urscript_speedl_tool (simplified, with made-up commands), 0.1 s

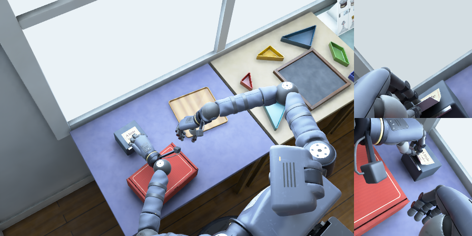R 88 1455 710, 10 97 -21, -94 16 29, 34, tips 15 22 125, 21 71 125, 4 70 125, -12 71 122, -28 74 109. L -131 1486 711, -36 81 46, 50 59 -64, 0, tips 15 -42 123, 21 -53 125, 4 -54 124, -12 -50 121, -27 -52 109. Base. Camera 1603, 2 87 49, 100 -3 0

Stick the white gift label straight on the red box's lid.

right: speedl(in_tool([0.000, 0.000, 0.000, 0.00, 0.00, 0.00]), a=5)
right: rq_move(184)
right: set_thumb([0.000, 0.010, 0.000])
right: set_index([0.000, -0.010, 0.000])
right: set_middle([0.000, -0.016, 0.000])
right: set_ring([0.000, -0.016, 0.000])
right: set_little([0.000, -0.014, 0.000])
left: speedl(in_tool([0.003, -0.093, -0.148, 0.00, 0.00, 0.00]), a=5)
left: rq_move(255)
left: set_thumb([0.000, 0.000, 0.000])
left: set_index([0.000, 0.000, 0.000])
left: set_middle([0.000, 0.000, 0.000])
left: set_ring([0.000, 0.000, 0.000])
left: set_little([0.000, 0.000, 0.000])
set_base([0.000, 0.000, 0.00])
